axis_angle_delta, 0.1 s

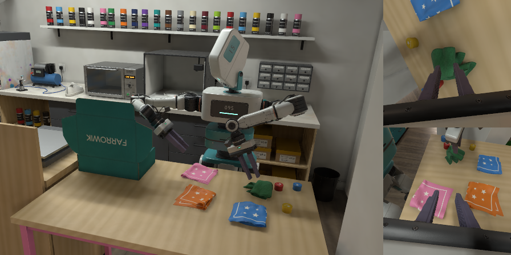R 398 -172 164, -1 76 -64, 100 1 -1, 41. L 423 178 84, 14 48 -87, -24 -83 -50, 32. Base. Camera 1767 224 747, -92 -24 -32, -27 96 4

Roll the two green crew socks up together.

right position: 0.0 0.0 0.0; rotation: -1.00 -0.08 0.01 0.1
left position: 0.3 1.1 0.6; rotation: -0.97 0.25 0.06 8.6; gripper: 3.5
base: 0.0 0.0 0.0
